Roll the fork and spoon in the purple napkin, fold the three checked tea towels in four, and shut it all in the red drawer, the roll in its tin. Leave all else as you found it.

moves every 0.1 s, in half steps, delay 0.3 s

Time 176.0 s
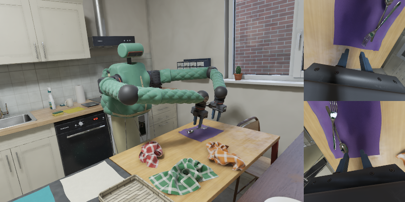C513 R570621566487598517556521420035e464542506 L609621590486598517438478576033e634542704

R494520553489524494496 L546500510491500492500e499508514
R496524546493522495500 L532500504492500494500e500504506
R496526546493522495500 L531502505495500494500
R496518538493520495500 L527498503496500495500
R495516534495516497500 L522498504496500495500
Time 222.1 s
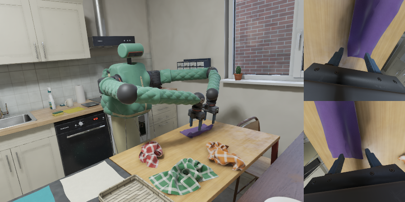C513 R567625567490599511562515423064e462540506 L598624591491599511438485577064e634544706

R499500498
R499500498 L499498498
hold
hold
L496496501
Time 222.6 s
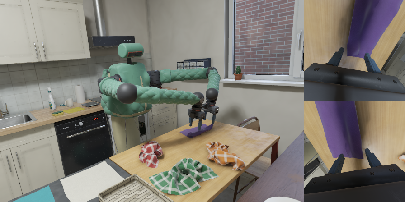C513 R567625567491599511562514423064e462540506 L598624592491599511438486577064e634544706

hold
R494498502499500498496 L494498502499500498497
R489500509 L492500509
R483500517497500497491 L488500516497500497500
R480500523496500495500 L486500520496500495494
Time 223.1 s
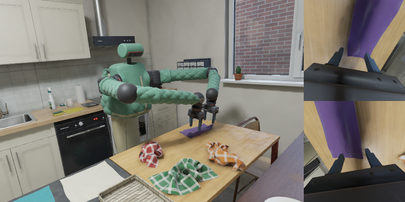C513 R567625567491599511562514423064e462540506 L598624592491599511438486577064e634544706

R477500528496500495492 L483502526496500495486
R469502535495500494500 L480504531495500494500
R466504537493500495491 L478506535492500494492
R466506540493500495500 L476506537493500495500
R465506542492500494492 L478506538493500495491
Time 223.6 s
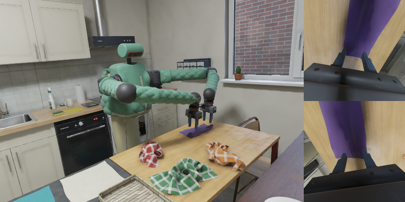C513 R563626572494599508563510423047e461540505 L595625596494599508437490577047e634544710

R466504540493500492500e510494505 L478506535493500492500
R471508534496500495500e510500505 L480510531495500494500
R480516523 L485516519e499510508
R485524513500500500500 L491522511e500510497
R491520508 L495520507e500506494
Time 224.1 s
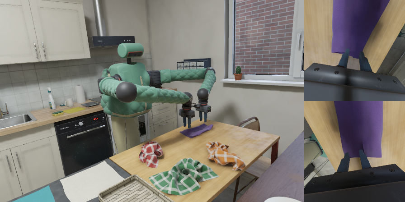C513 R555628583499600501563501422030e461538505 L590628606500600501437499578030e633546721

R488524511500500500497 L492524509500500500497
R489522512 L492522509
R489520509 L494518508
R495514504 L495512504
R497508500 L497508500
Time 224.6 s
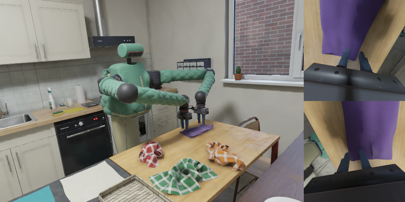C513 R552634587500600500563500422030e463540506 L588634609500600500437500578030e633548723

R497506500 L497506500
R497502500 L497502500
R498500501 L498500501
R498500501 L498500501
hold
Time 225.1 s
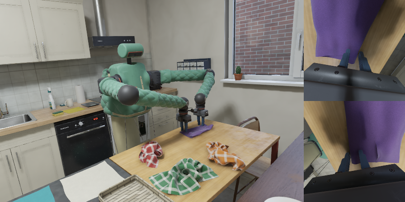C513 R551638588500600500563500422027e463543506 L588638610500600500437500578027e633550723

hold
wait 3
R496496501 L496496501
hold
hold
hold
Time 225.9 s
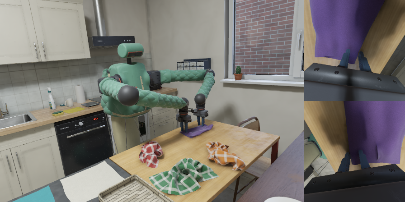C513 R551639588500600500563500422027e463544506 L588639610500600500437500578027e633550723

hold
R498500501 L498500501
hold
R496502501 L497502500
R496502501 L497502500
R497502500 L497504500
hold
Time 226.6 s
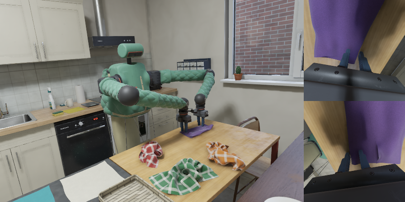C513 R551639588500600500563500422027e464544506 L588639611500600500437500578027e633550723

L496502501
hold
hold
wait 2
R497502500500500500496 L497502500501500502496
hold
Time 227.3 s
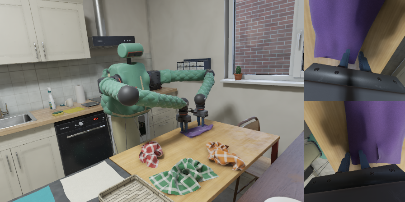C513 R551639588500600500563500422027e464544506 L588639611501600500437501578027e633550723

R499502498500500500490 L499502498501500502491
R500502497 L499500498
R500500497500500500496 L499502498500500500496
R500502497 L500502497
R500502497500500500495 L499502498500500500496
R500500497 L500502497
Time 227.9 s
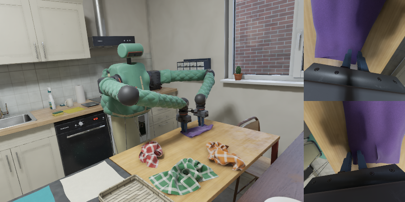C513 R551639588500600500563500422018e464544506 L588639610500600500437500578017e633550723

R500502497500500500495 L499500498500500500495
R499502496500500500495 L500502497
R499502496 L499502498
L499502498
hold
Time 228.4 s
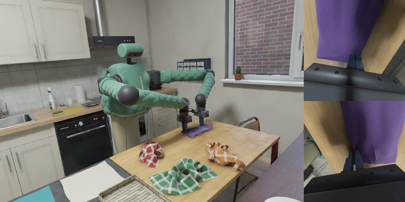C513 R552639587500600500563500422007e464544506 L589639609500600500437501577000e633550723

hold
R497502500500500500495
hold
hold
L497496500
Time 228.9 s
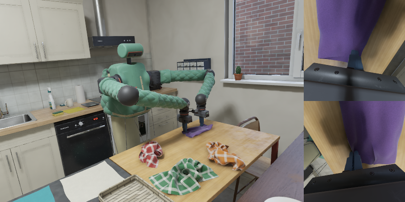C513 R552639587500600500563500422002e464544506 L589639609500600500437501578000e633550722

L498494501
L497492503
L496488501
L496484501
L495482504500500500508
L495486507499500498500
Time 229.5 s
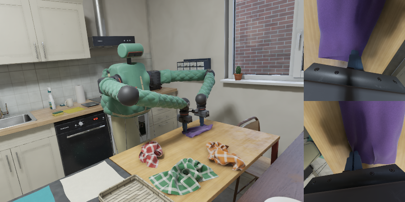C513 R552639587500600500563500423002e463544506 L589638609500600500437500578000e633550723

L495490507497500497512
L494492505496500495500
L494494505495500494506
L492494507495500494500
L494494508496500495504
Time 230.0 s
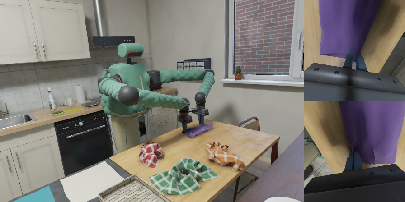C513 R552639587500600500563500422002e463544506 L589636610501600499437501578011e633549725

L495494507495500497500
L497496505
L495496504497500497500
hold
L496496501
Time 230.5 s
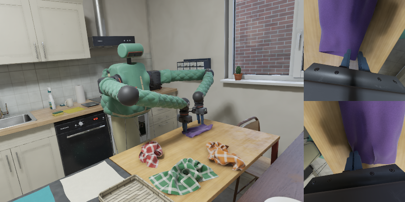C513 R552639587500600500563500422002e463544506 L588635612505600495437507577022e632549728

L497496500500500500503
hold
hold
hold
hold
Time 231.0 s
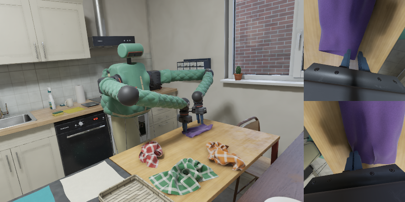C513 R552639587500600500563500423002e463544506 L587634612507600493437510577022e632549729

L497498503
L497500503
L495502504499500498500
L495504504
L495504504
L494506505
L494508502
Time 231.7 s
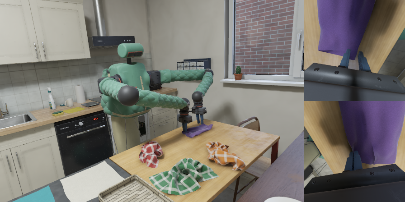C513 R552639587500600500563500422002e463544506 L587635613507599492437510577025e632550729

L496506501
L497504500
L497504500
L497502500
L498500501
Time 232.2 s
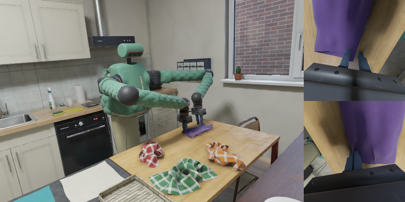C513 R552639587500600500563500422002e463544506 L587637614507599492437510577025e632551729

hold
hold
hold
L497498500
L497500500
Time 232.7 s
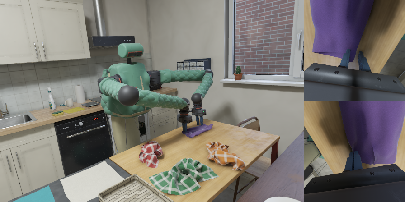C513 R552639587500600500563500422002e463544506 L587638614507599492437510577025e632551729

L497502500
L497502500
L497502500
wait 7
L499500498499500498496
hold
hold
hold
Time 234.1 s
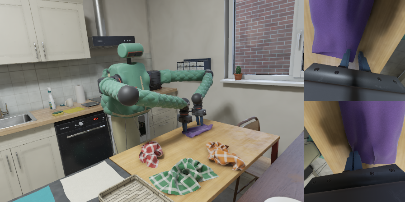C513 R552639587500600500563500423002e463544506 L587639614507599492437510577025e632551729

L499502498500500500495
hold
L499500498
hold
L499500498499500498495
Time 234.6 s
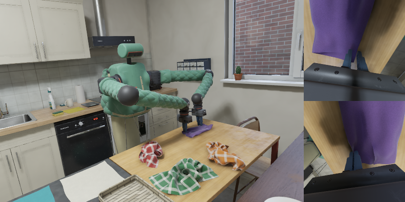C513 R552639587500600500563500423002e463544506 L587639613507599492437511577016e632552729

L500500497
hold
hold
L499502498500500500494
L500500497499500498494
L500500497
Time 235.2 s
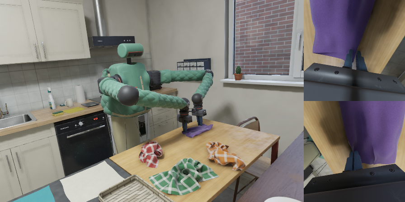C513 R552639587500600500563500423002e463544506 L587639613507599492437510577011e632552729

hold
L499500498500500500495
hold
hold
hold
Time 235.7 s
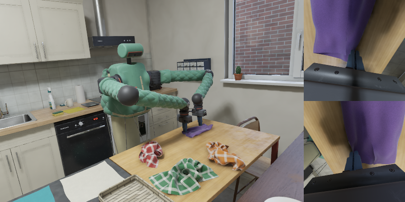C513 R552639587500600500563500423002e463544506 L587639613507599492437511577002e632552729

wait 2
R497498500 L497498500
R497494500 L497494500
R497492500 L496492501
R498488501503500500500 L497488503
R498486501 L497484503
R499484498501500502500 L497482503
